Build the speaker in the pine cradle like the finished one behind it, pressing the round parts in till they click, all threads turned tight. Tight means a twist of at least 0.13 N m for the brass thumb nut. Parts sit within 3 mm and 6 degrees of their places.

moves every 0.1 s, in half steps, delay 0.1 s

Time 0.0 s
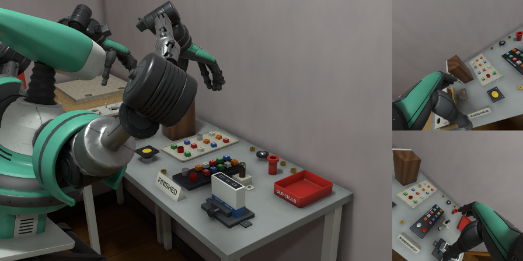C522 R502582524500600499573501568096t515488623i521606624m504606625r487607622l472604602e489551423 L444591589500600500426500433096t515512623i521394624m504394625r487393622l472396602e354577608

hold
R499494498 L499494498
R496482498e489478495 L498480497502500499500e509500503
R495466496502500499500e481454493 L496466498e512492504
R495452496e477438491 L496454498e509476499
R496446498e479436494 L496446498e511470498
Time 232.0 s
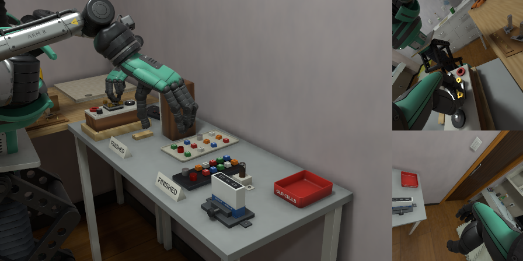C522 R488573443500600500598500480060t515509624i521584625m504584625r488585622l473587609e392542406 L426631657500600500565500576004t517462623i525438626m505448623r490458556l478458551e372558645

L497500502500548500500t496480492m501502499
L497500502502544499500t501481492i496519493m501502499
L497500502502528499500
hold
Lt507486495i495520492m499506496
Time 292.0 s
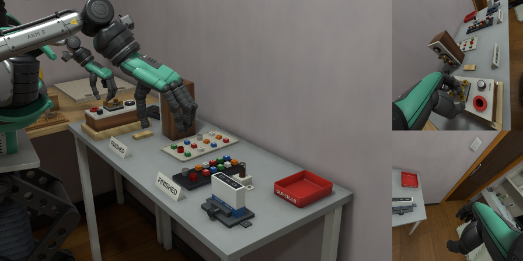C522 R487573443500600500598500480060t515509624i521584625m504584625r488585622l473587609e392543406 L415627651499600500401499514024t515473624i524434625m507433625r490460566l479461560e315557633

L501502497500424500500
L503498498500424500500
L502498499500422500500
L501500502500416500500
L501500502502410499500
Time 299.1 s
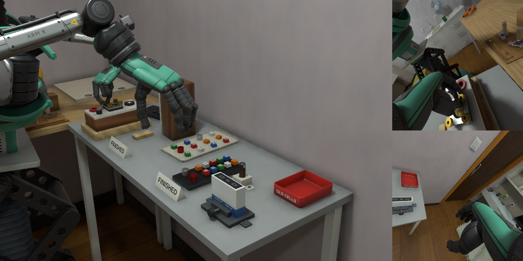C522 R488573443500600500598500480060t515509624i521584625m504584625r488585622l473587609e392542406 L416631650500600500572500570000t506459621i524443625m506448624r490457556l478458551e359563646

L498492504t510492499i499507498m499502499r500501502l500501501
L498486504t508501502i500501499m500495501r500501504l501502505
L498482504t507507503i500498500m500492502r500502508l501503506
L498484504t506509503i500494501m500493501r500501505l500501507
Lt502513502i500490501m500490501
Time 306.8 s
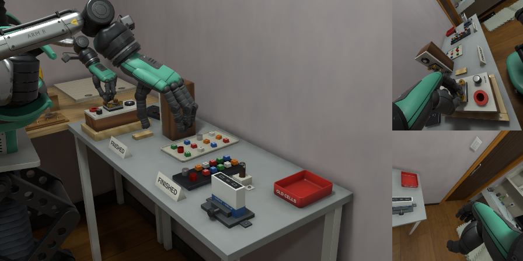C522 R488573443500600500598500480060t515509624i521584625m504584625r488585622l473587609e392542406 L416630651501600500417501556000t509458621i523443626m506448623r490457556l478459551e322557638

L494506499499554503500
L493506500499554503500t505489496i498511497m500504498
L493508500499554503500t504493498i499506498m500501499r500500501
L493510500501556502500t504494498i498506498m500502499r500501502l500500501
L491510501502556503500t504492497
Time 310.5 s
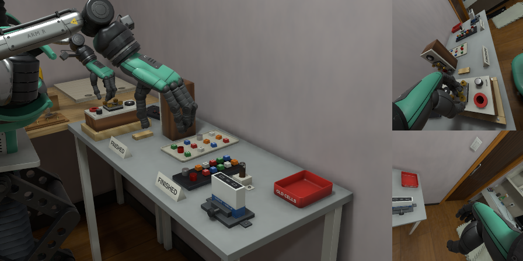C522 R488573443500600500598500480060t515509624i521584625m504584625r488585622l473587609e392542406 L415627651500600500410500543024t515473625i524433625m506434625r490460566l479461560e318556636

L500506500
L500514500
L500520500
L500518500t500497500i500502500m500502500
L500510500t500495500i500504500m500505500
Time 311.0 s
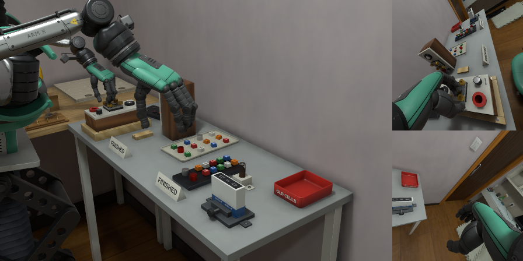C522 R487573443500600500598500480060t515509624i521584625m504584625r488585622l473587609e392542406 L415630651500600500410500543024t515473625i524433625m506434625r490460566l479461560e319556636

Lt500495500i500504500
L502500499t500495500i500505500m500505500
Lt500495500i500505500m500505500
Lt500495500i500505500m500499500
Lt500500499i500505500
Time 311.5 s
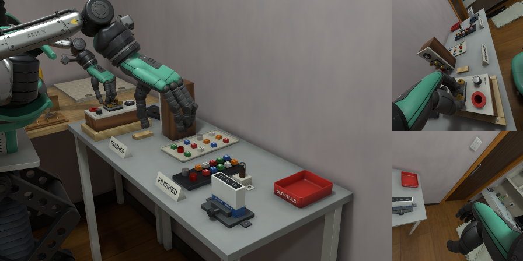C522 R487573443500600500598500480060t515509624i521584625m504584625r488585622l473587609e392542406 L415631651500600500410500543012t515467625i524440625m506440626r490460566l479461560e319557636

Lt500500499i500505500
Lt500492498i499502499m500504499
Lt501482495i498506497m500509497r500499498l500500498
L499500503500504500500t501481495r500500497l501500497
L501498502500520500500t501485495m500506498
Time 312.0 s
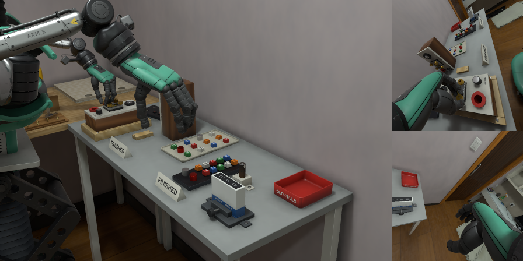C522 R487573443500600500598500480060t515509624i521584625m504584625r488585622l473587609e392542406 L415631651500600500410500543009t515465625i523442625m507440625r490460565l478461559e319557636

L501498502500536500500t501483494i499507497m499508497r500500497l501499497
L503500501500546500500t501481493i499509497m499509496r500500497
L503500501500548500500t500479492i498511496m499510495l500500498
L502498499500548500500t499477491i498512496m500510496r500500497l500500498
L503498501500548500500t498475489i497512495m500511495l500500498
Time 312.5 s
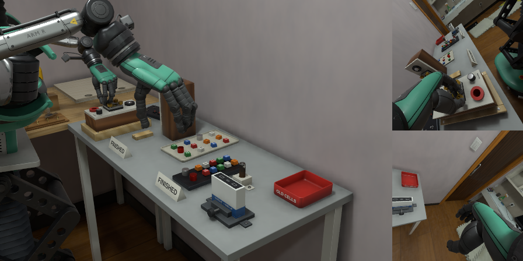C522 R487573443500600500598500480060t515509624i521584625m504584625r488585622l473587609e392542406 L415631651500600500430500572007t518464624i524443625m506441625r490460561l479460555e325559640

L503498501500548500500r500499497l500499498
L502498499500548500500t495476490l500499498
L500498500500548500500r500499498
L500498500500548500500t492477490i498513495r500499499l500499498
L499498498501548502500
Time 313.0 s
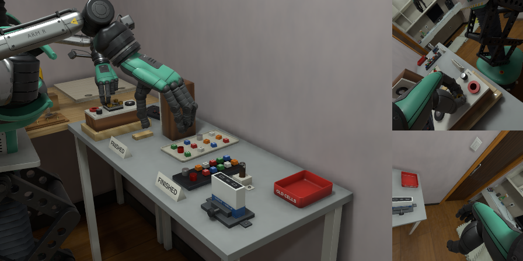C522 R488573444500600500598500480060t515509624i521584625m504584625r488585622l473587609e392542406 L416631651501600500467500594005t523462624i523442625m506442625r490459557l478459552e336562643

L499498498501548502500t488478491r499499499
L499498498500548500500t486478491m500508496r499499499
L497498499500548500500
L497498499500548500500t485477489e534500504
L497498499501544502500
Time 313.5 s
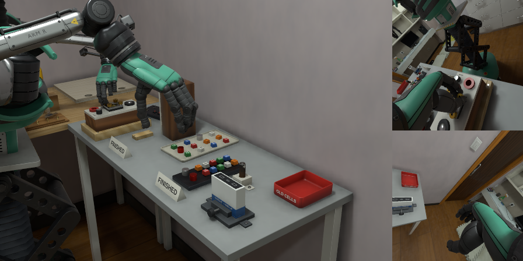C522 R488573444500600500598500480060t515509624i521584625m504584625r488585622l473587609e392542406 L416631651500600500510500599004t524462624i523441626m505445624r490458556l478458551e346565645

L502498499500528500500
Lt487479490i499507497m500512494r500499500
Lt490481491
hold
Lt494486494m499511495
L506498498502500499500t497495499i500501500m500504499
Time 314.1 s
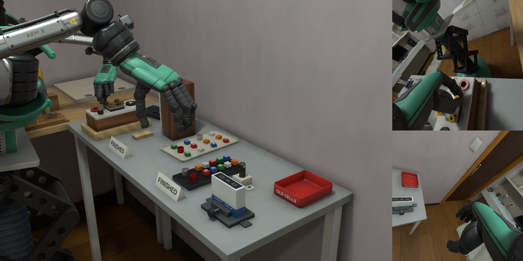C522 R487573444500600500598500480060t515509624i521584625m504584625r488585622l473587609e392542406 L415631651500600499527501596001t517460624i522450623m507440625r490457556l478458551e350565646

Lt500501500i500499500m500499500
Li500498500
Lt499501499i500498500m500498500
L503500498t498502499i500497500m500498500
L503498498t497507500i500493501m500494500r500501501l500501501
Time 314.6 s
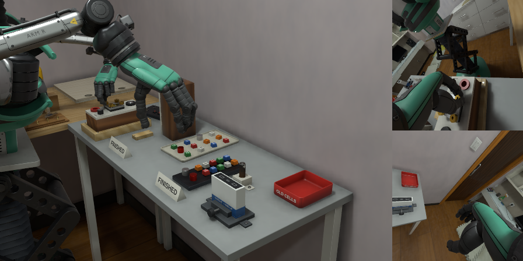C522 R487573443500600500598500480060t515509624i521584625m504584625r488585622l473587609e392542406 L415631651500600500527500596005t519463624i522448623m507437626r490457556l478458551e350565646

L502486499t496510500i501487502m500492499r500500503
L502476499t496511500i501485502m500495499r500501504l500501504
L500482500t498506501i501492502m500501500r500501503l501503505
L500492500t499501501i500498501r500502506l501502506
Ll501500503
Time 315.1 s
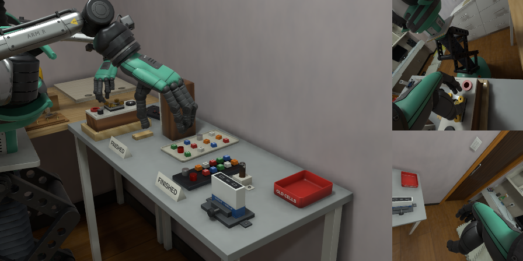C522 R487573443500600500598500480060t515509624i521584625m504584625r488585622l473587609e392542406 L416628651500600500527500596027t515475624i524432625m507432625r490458560l478461555e350564646

L500500500t500498500i500501500r500501505l500499503
L500500500500494500500r500500502l501500502
L500500500500464500500r500500502l500500502
L497500499500434500500
L496500501500418500500
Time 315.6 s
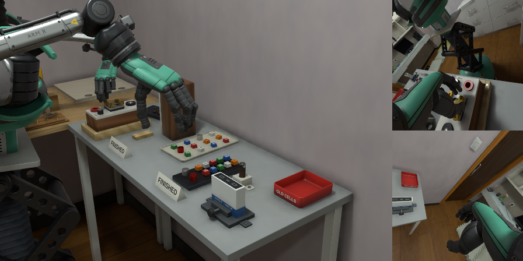C522 R488573443500600500598500480060t515509624i521584625m504584625r488585622l473587609e392542406 L416628651500600500510500600024t515473625i524434625m507434625r490460566l479461559e348564646

L497498499500414500500
L499498498500414500500
L499498498499414498500
L499500498499414498500
L499500498499420498500
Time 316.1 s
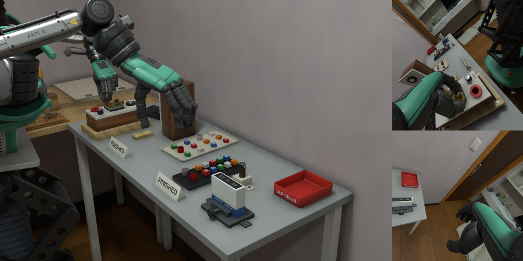C522 R488573443500600500598500480060t515509624i521584625m504584625r488585622l473587609e392542406 L415628651499600500437500578024t515472624i524434625m507434625r490460566l478461560e330560641

L504502499500450500500
L507508500500480500500
L507514500
L503516501
L501510502
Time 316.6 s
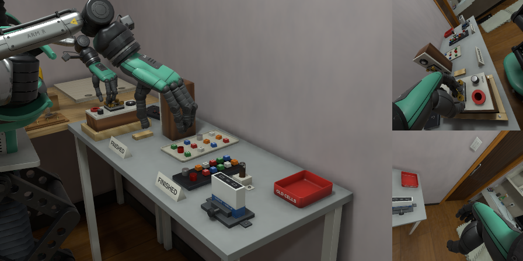C522 R488573443500600500598500480060t515509624i521584625m504584625r488585622l473587609e392542406 L416630651499600500416500555024t515472624i524434625m507434625r490460566l478461560e323557638

hold
hold
Lt500497500i500503500m500503500
Lt500495500i500505500m500505500
Lt500495500i500505500m500505500
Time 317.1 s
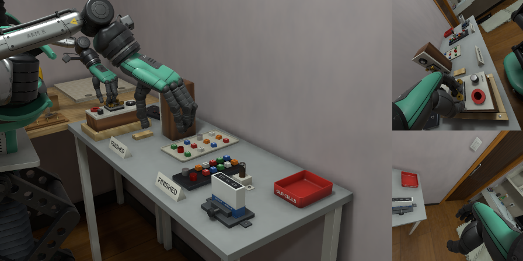C522 R487573443500600500598500480060t515509624i521584625m504584625r488585622l473587609e392542406 L416631651500600500416500555021t515471624i524435626m507435625r490460566l478461560e323557638

Lt500495500i500505500m500505500
Lt500495500i500505500m500505500
Lt500495500i500506500m500500499
L500500500t501495498i500503499m499503498r500500499
L500500500t502485494i499507497m499508496r500500497l501500498
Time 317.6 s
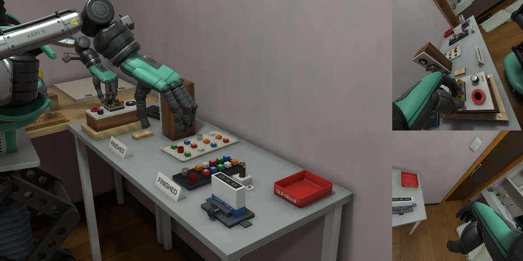C522 R488573443500600500598500480060t515509624i521584625m504584625r488585622l473587609e392542406 L416631651500600500416500555012t515466625i524441626m507439626r490460566l478461560e323557638

Lt502482493i498508496m499510496
Lr500500497l501499497
Li498508497r500500497
Lr500500497l501500498
Lt501483494r500500497l500500498
hold
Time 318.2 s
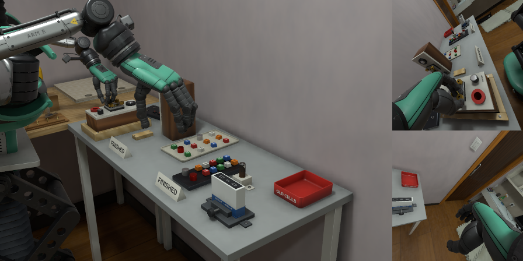C522 R487573443500600500598500480060t515509624i521584625m504584625r488585622l473587609e392542406 L416631651500600500416500555009t516465624i524442625m506440625r490460561l479460555e323557638

Lt500483494r500499497l500500498
hold
Lr500499497l500499498
hold
L500498500500504500500
L500498500500520500500r500499499l500499498
L501498502500538500500
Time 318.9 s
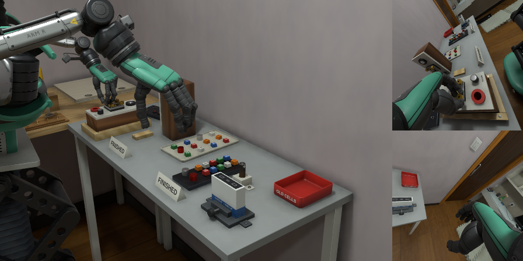C522 R487573443500600500598500480060t515509624i521584625m504584625r488585622l473587609e392542406 L416631651500600500417500556009t515465624i524442625m506440625r490459557l478459552e323557638

L501498502500546500500
L503498501500546500500t499482494i498509497m500509497r499499499
L502498499500548500500t499480492i498510496m500510496
L502498499500548500500t498482493i498509497m500508497
L500500500500548500500t498480492i498511496m500508496
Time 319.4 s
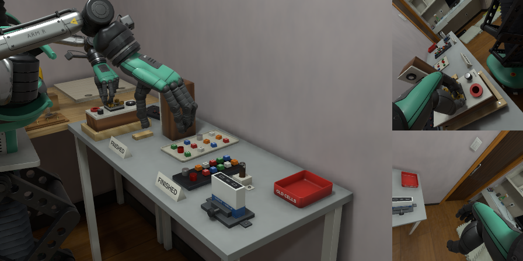C522 R487573444500600500598500480060t515509624i521584625m504584625r488585622l473587609e392542406 L416631651500600500444500583008t517464624i524441625m506441625r490457556l478458551e331561642

L499500498500548500500t498479491m500508496e538508510
L499500498500548500500t498477490i498514494m500509495
L500498500500546500500t497477490m500508496
L500498500500546500500t495478490
L500498500501548502500t493479491
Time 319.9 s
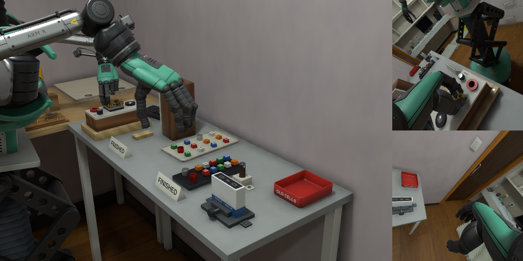C522 R488573443500600500598500480060t515509624i521584625m504584625r488585622l473587609e392542406 L417631651500600500485500599006t520463624i525440625m505443624r489457556l478458551e342564645

L501498497501548502500
L501498497500548500500e537500504
L501498497500548500500t489480491i495515494m501506497
L499498498500544500500
L499498498500528500500t485481492i496516494
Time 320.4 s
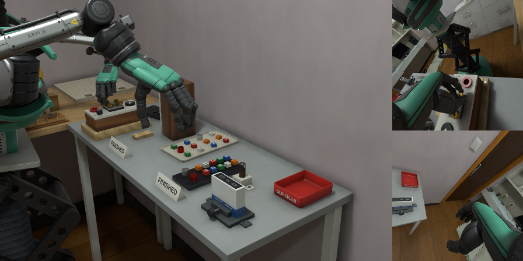C522 R488573444500600500598500480060t515509624i521584625m504584625r488585622l473587609e392542406 L417631651500600500528500596003t524461623i525440625m505446624r489457556l478458551e351565646

hold
Lt485481491i497518493m501503498
Lm501500500
Lt503482493i495520493m501501501
Lt510480492i495516494m500505498
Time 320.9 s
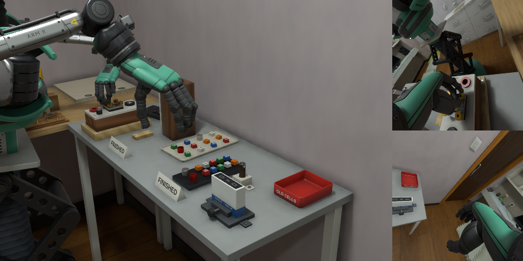C522 R488573443500600500598500480060t515509624i521584625m504584625r488585622l473587609e392542406 L417631650500600500540500592000t508459622i526440625m506448622r489457556l478458551e354565646

Lt506488496i496509497m500504499
L497502502501502502500t500498499i499501499m500501499
Lt499501500i501499500m500499500
L498502501500500500500t499501499i501499499m500498499
Lt499501499i500498499m500497500
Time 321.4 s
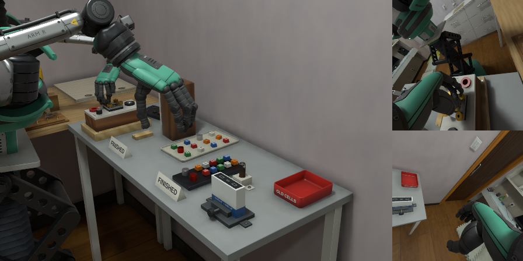C522 R488573443500600500598500480060t515509624i521584625m504584625r488585622l473587609e392542406 L417631650500600500540500591002t508460622i526439626m506448622r489457556l478458551e354565646

Lt499502499i500498499m500496500
L498496501t502508501i499494500m500490502r500501502l500501502
L498482501t505509502i498495500m500486503r500501504l500501503
L498476501t506509502i498498500m500486504r501503505l501502506
L500484500i498500500m500494502r500501506l501501504
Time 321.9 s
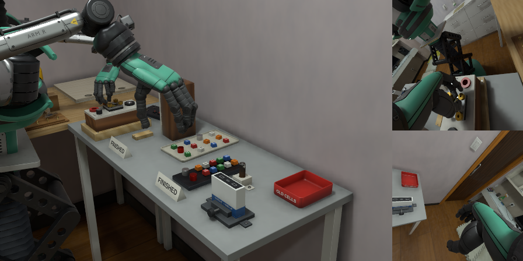C522 R488573443500600500598500480060t515509624i521584625m504584625r488585622l473587609e392542406 L417629651500600500540500592016t510467622i526433625m506439623r490458558l478459552e353565646

Lt503503501m500499501r500500504
Lr500500504l500500502
Lr500500502
Lr500500502l500500502
L499498498500498500500
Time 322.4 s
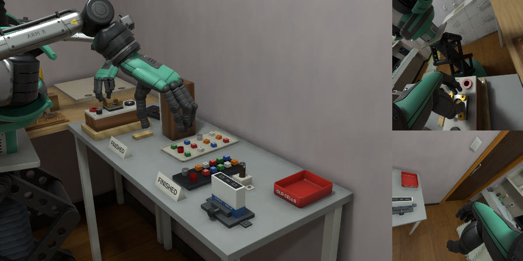C522 R488573443500600500598500480060t515509624i521584625m504584625r488585622l473587609e392542406 L417627651500600500540500592024t515473624i524433625m506433625r490460565l478460558e353564646

L501482497500484500500r500500501
L502464496500468500500
L506458491500450500500l501501501
L508464483500438500500
L514478474500432500500
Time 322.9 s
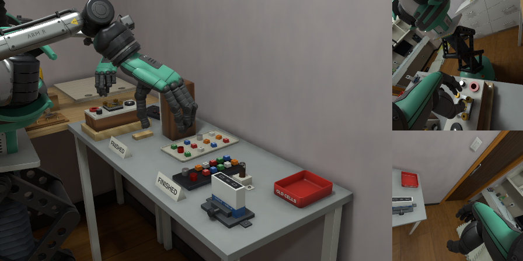C522 R488573443500600500598500480060t515509624i521584625m504584625r488585622l473587609e392542406 L418620649500600500513500599024t515473624i524433625m506433625r490459566l478461559e348563646

L518492469500430500500
L516508470500438500500
L514522474499448498500
L511532483499466498500
L504538492500484500500
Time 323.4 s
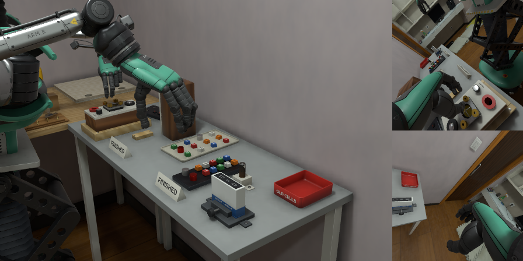C522 R487573443500600500598500480060t515509624i521584625m504584625r488585622l473587609e392542406 L422622642500600500459500591024t515473624i524433625m506433625r490460566l479461559e336561644

L502528499500494500500
L500512500
hold
hold
hold
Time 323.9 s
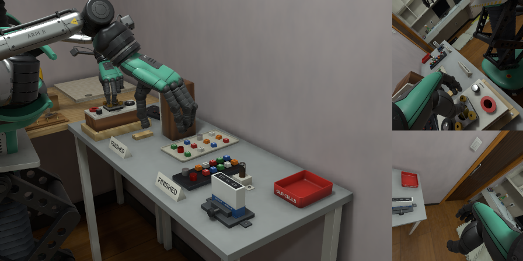C522 R487573443500600500598500480060t515509624i521584625m504584625r488585622l473587609e392542406 L422626642500600500455500589024t515473624i524433625m506433625r490460566l479461559e335561643

hold
hold
hold
L501498502
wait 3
L500500500500458500500
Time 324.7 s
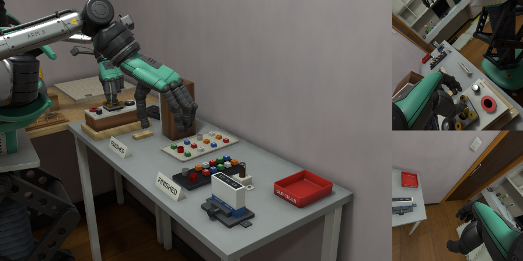C522 R487573443500600500598500480060t515509624i521584625m504584625r488585622l473587609e392542406 L422626642500600500455500589024t515473624i524433625m506433625r490460566l479461559e335561643

L499500498500414500500
L496500498500394500500
L498498497500394500500
Re500498500 L501498497500406500500e447484471
L501500497502418499500
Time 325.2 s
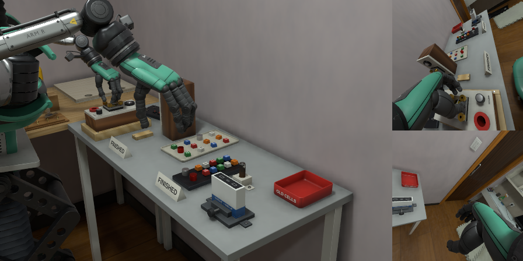C522 R487573443500600500598500480060t515509624i521584625m504584625r488585622l473587609e392542406 L422626642499600500405499532024t515473624i524433625m506433625r490460566l479461559e321557638

L502500499502422499500
L501500497500424500500
L502498499500424500500
L502500499502420499500
L502500499502412499500
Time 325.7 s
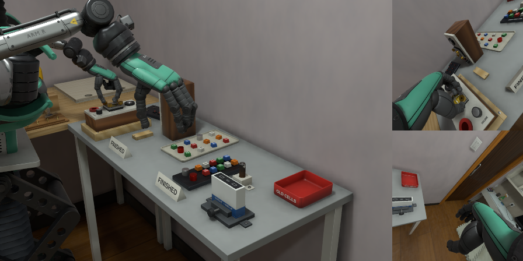C522 R487573443500600500598500480060t515509624i521584625m504584625r488585622l473587609e392542406 L422626641499600499407499463024t515473624i524433625m506433625r490460566l479461559e316555634

L501498502502404499500
L501498502502398499500
L503500501501394502500
L503500501501394502500
L503500501501394502500e614528527
